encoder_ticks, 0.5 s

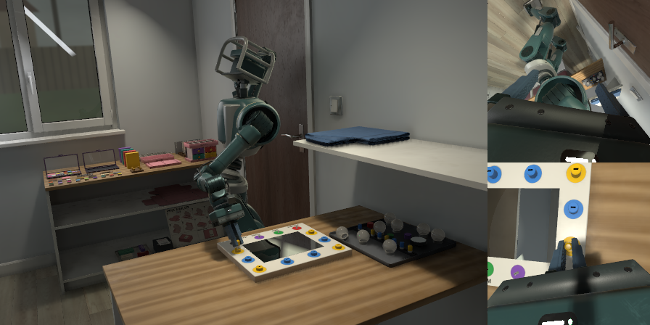R joints -49 -3 95 104 -117 74 -27, -118 -620 58, 26 -43 -87, -85 -53 1, 12. L joints 153 -6 76 125 20 105 126, 101 362 418, 14 -57 -81, 84 -37 40, 110. Torso joints 381. Base. Camera -273 -1961 618, 14 97 -21, 99 -15 -6
1493,2018,3128,3232,718,2890,1737,12,3788,1980,2913,3474,2272,3238,3477,110,381,0,0,2048

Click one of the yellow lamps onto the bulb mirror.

1498,2016,3122,3224,714,2881,1730,0,3787,1979,2913,3474,2272,3239,3477,110,381,0,0,2048
